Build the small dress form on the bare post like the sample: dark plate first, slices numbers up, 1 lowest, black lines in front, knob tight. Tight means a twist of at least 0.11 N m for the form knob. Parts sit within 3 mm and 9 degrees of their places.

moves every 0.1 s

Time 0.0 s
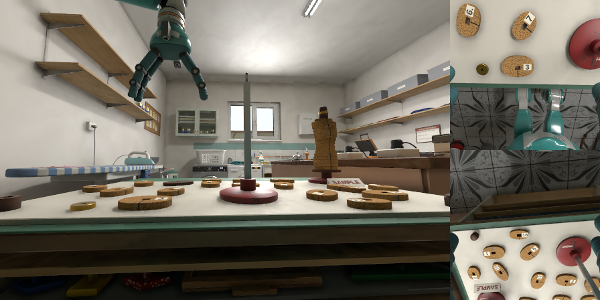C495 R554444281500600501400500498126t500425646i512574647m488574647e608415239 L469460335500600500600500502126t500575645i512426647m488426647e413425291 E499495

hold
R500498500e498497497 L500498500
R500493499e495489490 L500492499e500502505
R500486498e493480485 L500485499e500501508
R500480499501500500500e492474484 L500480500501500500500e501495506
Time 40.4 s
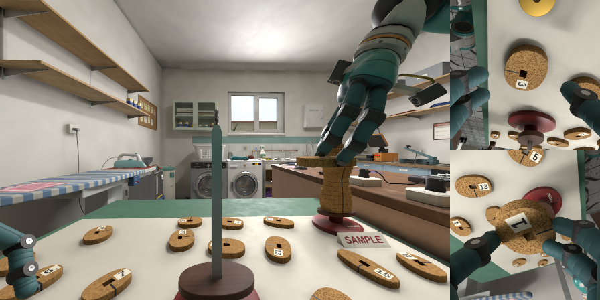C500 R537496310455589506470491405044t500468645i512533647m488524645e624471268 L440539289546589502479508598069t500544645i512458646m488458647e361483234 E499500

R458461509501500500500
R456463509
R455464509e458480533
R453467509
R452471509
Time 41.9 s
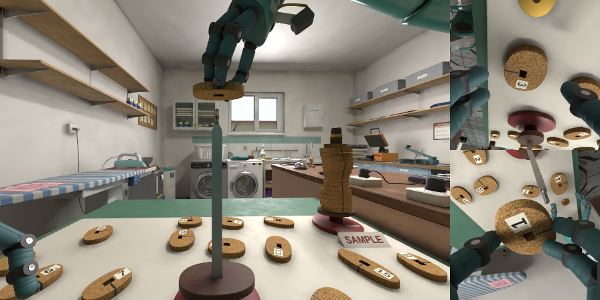C500 R499472311454589506470491405044t500468645i512533647m488524645e588457293 L440539289546589502479508598069t500544645i512458646m488458647e361482234 E499500

R499513476e509503497
R499513484
R500513493
R500512499
R500513500
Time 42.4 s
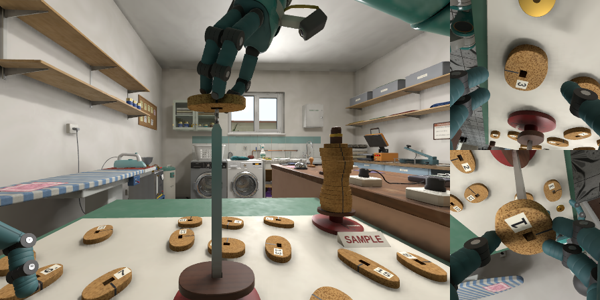C500 R499479306454589506470491405044t500468645i512533647m488524645e591460293 L440538289546589502479508598069t500544645i512458646m488458647e361482234 E499500

R500516500
R500518500
R500519500
R500519500
R500524499
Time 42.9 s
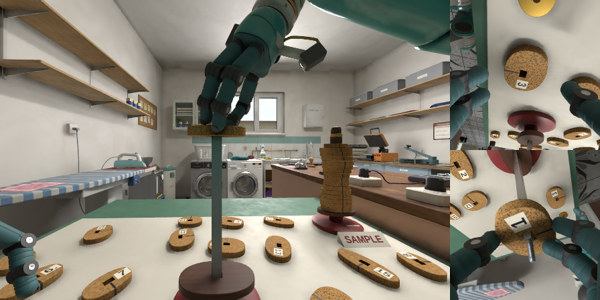C500 R499489306454589506470491405044t500468645i512533647m488524645e593466293 L440538289546589502479508598069t500544645i512458646m488458647e361482234 E499500

R500530499
R501533499
R500532499500499501500e507516497
R500532499
R500532499
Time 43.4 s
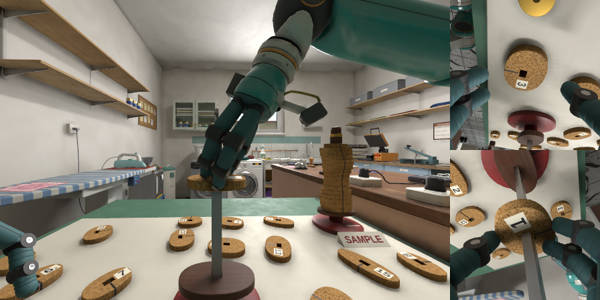C500 R499505306454589506471491405044t500468645i512533647m488524645e596475292 L440538289546589502479508598069t500544645i512458646m488458647e361482234 E499500

R500533499
R500533499
R500533498
R500533498
R500533499
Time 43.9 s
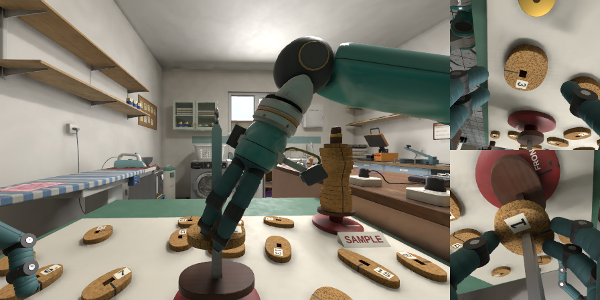C500 R499523306454589506471491405044t500467645i512532647m488524645e598486290 L440538289546589502479508598069t500544645i512458646m488458647e361482234 E499500

R499532498
R500526498
R500520498
R500512499
hold
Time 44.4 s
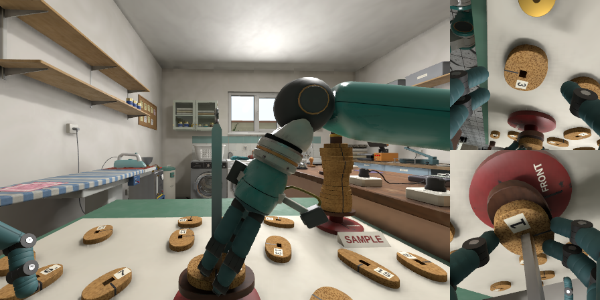C500 R499536306454589506471491405044t500467645i512531647m488524645e598493288 L440539289546589502479508598069t500544645i512458646m488458647e361482234 E499500

hold
R499501499
R499503499
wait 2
Rt500505499i500496499
Rt500501500i500500501
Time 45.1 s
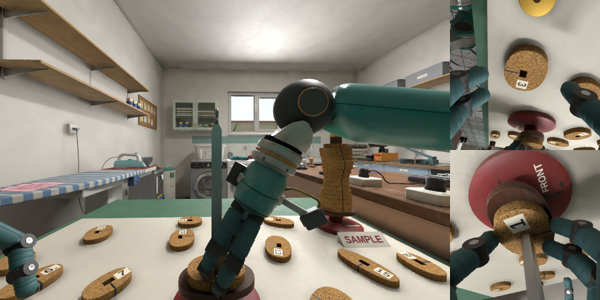C500 R499537306454589506471491405044t500466645i512531646m488524645e598493288 L440539289546589502479508598069t500544645i512458646m488458647e361482234 E499500

Rt500499500i500501500m500502500
R500501499t500497500i500503500m500503500
Rt500497500i500504500m500505501
Rt500494500i500506500m500514502
Rt500494500i500505500m500517502
